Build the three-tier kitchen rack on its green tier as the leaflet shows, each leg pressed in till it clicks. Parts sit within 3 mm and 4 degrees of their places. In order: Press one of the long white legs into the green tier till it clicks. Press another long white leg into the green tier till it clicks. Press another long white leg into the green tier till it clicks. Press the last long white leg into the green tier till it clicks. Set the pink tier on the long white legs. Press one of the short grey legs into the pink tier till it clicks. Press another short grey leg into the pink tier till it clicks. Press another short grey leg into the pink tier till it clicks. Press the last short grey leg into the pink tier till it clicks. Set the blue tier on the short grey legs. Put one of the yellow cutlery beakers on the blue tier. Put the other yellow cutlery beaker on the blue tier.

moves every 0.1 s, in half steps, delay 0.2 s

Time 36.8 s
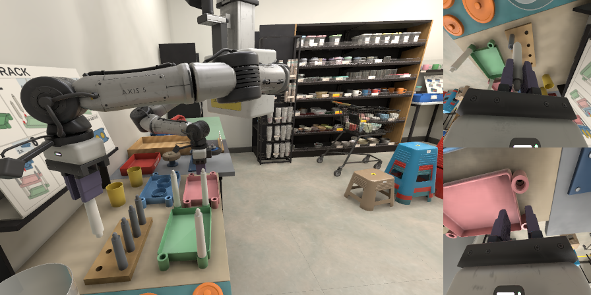C519 R475595445500600501495499600030e407543489 L434550335500600499408500538017e511499363

L586558526e595518478
L562582524e561528488
L539592516
L520582507
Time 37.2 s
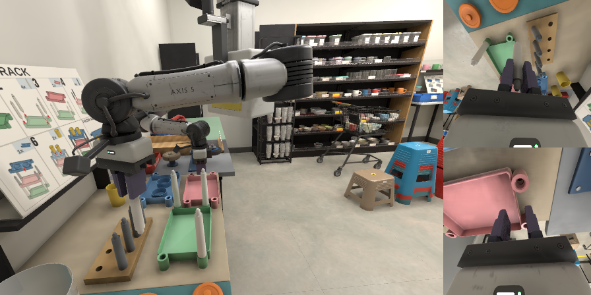C519 R475595445500600500495500600030e407542489 L456556339500600500408500538017e536501355

L508554504
L502526499
L499508498
hold
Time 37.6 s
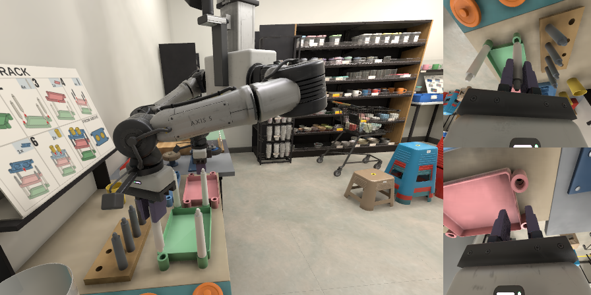C519 R475595445500600500495500600030e407543489 L460570341500600500408500538017e538506355

hold
hold
L501510502
L503520500
L503528500
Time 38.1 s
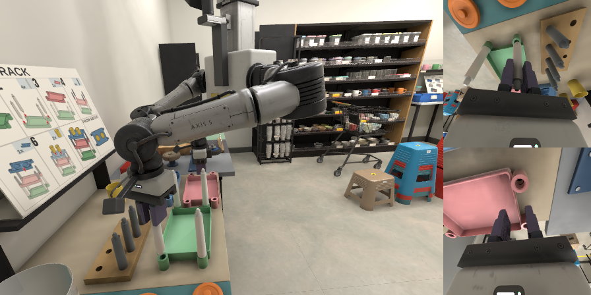C519 R475595445500600501495499600030e407543489 L459571341500600500408500538017e538507355

L500530500
L500528500
L500524500
L500520500
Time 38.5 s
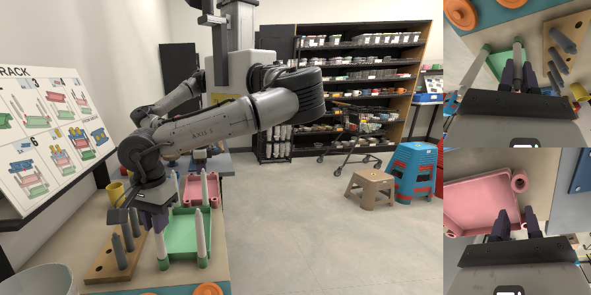C519 R475595445500600500495500600030e407543489 L460577341500600500408500538017e537510355

hold
hold
R500508503 L501510502498500501525
R498518501500498500485 L501502502
R500532500
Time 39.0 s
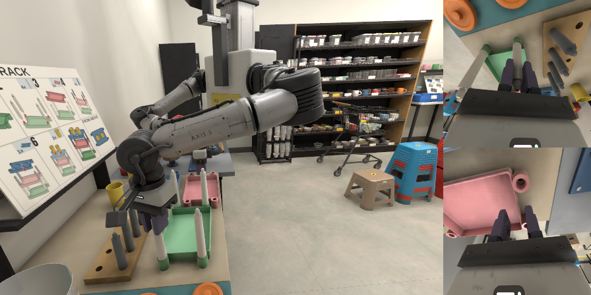C519 R475595444500600500495500600030e407543489 L460577341501600501408500538017e537510356

R502538499
R500534500
R500526500
L500498500
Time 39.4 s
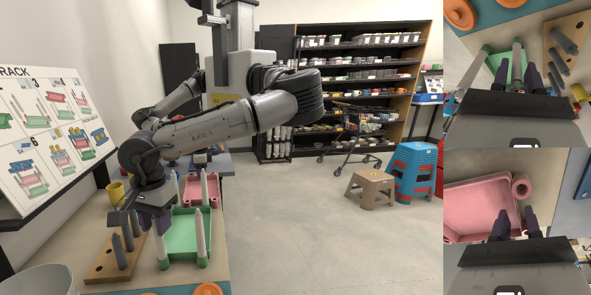C519 R475601444500600501494499600022e408547490 L460577341500600500408500538040e537510355

hold
R500500500
R500500500498500501485
hold
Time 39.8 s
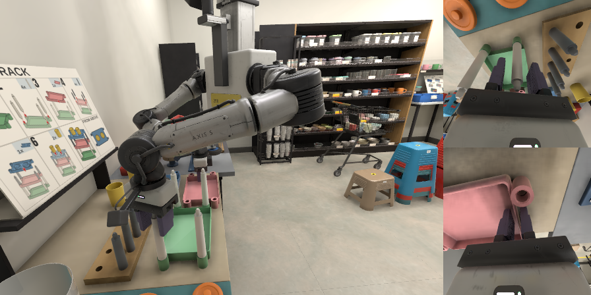C519 R475604445500600501494499600015e409548491 L460577341500600500408500538042e538510355

hold
hold
hold
hold
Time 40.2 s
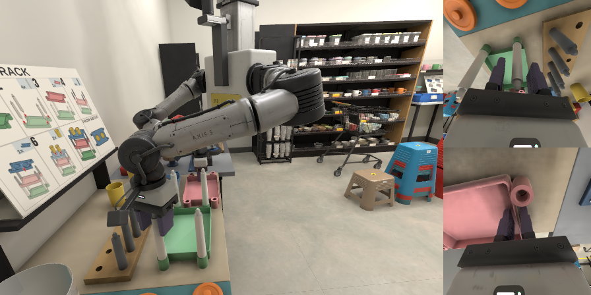C519 R475604445499600500494500600014e409548491 L460577341500600500408500538042e538510355

R500498500 L500498500
R500484500 L500486500
R500462500 L500470500
R499432498e487464489 L499448498e506470498
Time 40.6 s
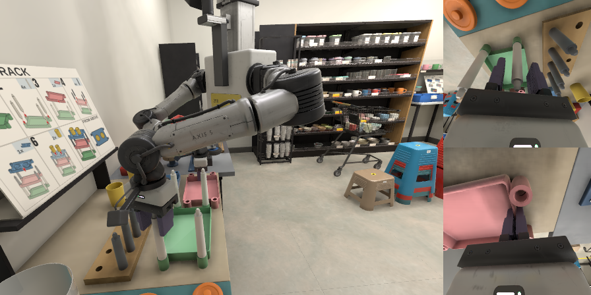C519 R475604445499600500494500600003e409547491 L460576341500600500408500538042e538510355

R499406498e483448483 L497436500
R499392498e483442480 L483440497
R502390499e487446479 L464460494
R506390495e494440472 L434484494
